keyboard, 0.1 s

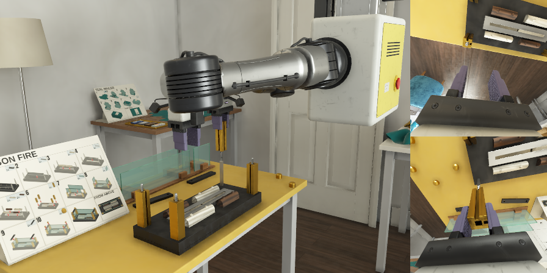R 51 291 1411, 1 100 0, -61 0 -80, 30. L -56 260 1028, 0 100 0, 60 0 80, 44. Base. Camera 1369, -1 23 97, 100 3 0

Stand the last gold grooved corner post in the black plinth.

R> f2 x30
